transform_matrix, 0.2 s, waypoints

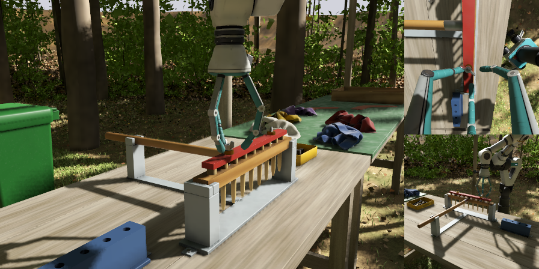R 364 -471 189, 0 0 -100, -16 99 0, 47, tips 0 -28 199, 26 15 199, -27 15 199. Base. Camera 636 206 369, -29 -93 -21, -95 30 -1
matrix: -0.987 -0.162 -0.002 0.364 -0.163 0.987 0.001 -0.471 0.002 0.002 -1.000 0.189; gripper: 0.047; thumb: 0.000 -0.028 0.199; index: 0.026 0.015 0.199; middle: -0.027 0.015 0.199
base: 0.000 0.000 0.000

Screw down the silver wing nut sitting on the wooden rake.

matrix: -0.969 -0.248 -0.004 0.341 -0.248 0.969 0.002 -0.467 0.003 0.003 -1.000 0.189; gripper: 0.050; thumb: 0.000 -0.033 0.200
